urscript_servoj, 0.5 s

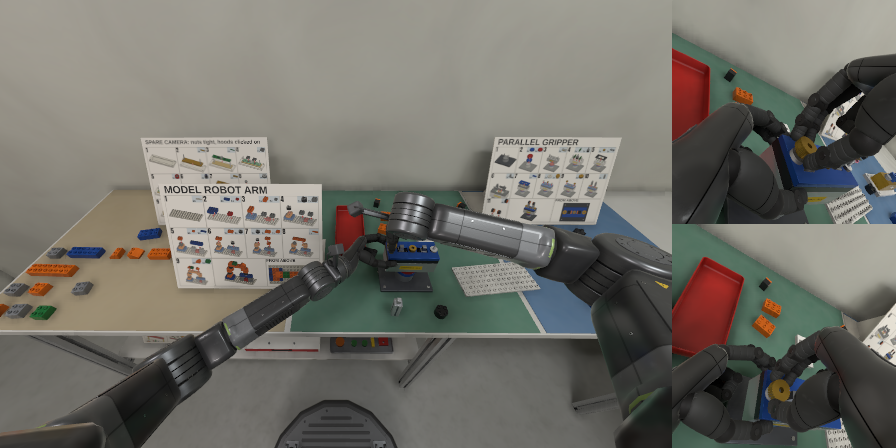R joints 71 38 -80 114 38 -94 89, 478 -146 992, 1 0 -100, 95 -31 1, 18, tips 13 27 125, 24 59 126, 6 61 125, -9 40 60, -21 39 54. L joints 31 14 -58 86 26 -12 90, 477 -147 953, -1 -98 -21, -100 1 0, 53, tips 15 -12 124, 24 -80 125, 6 -80 126, -10 -42 56, -22 -42 51. Torso joints 374. Base. Head 0 45. Camera 75 0 1468, 70 0 -71, 0 -100 0
servoj([1.2424, 0.6707, -1.3962, 1.9840, 0.6655, -1.6403, 1.5500]) # right
rq_move(208) # right
set_thumb([0.013, 0.027, 0.125]) # right
set_index([0.024, 0.059, 0.126]) # right
set_middle([0.006, 0.061, 0.125]) # right
set_ring([-0.009, 0.040, 0.060]) # right
set_little([-0.021, 0.039, 0.054]) # right
servoj([0.5447, 0.2451, -1.0196, 1.5090, 0.4581, -0.2132, 1.5642]) # left
rq_move(115) # left
set_thumb([0.015, -0.012, 0.124]) # left
set_index([0.024, -0.080, 0.125]) # left
set_middle([0.006, -0.080, 0.126]) # left
set_ring([-0.010, -0.042, 0.056]) # left
set_little([-0.022, -0.042, 0.051]) # left
set_torso([0.374])
set_base([0.000, 0.000, 0.0000])
set_head([0.0009, 0.7844])

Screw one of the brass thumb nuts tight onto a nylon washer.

servoj([1.2818, 0.8667, -1.4265, 1.9593, 0.9513, -1.0652, 0.7391]) # right
rq_move(205) # right
set_thumb([0.015, 0.028, 0.125]) # right
set_index([0.024, 0.057, 0.126]) # right
set_ring([-0.009, 0.040, 0.065]) # right
set_little([-0.021, 0.039, 0.059]) # right
servoj([0.5438, 0.2458, -1.0198, 1.5080, 0.4583, -0.2111, 1.5639]) # left
rq_move(154) # left
set_thumb([0.016, -0.027, 0.122]) # left
set_index([0.023, -0.071, 0.124]) # left
set_middle([0.006, -0.073, 0.124]) # left
set_little([-0.021, -0.042, 0.051]) # left
set_head([-0.0004, 0.7844])
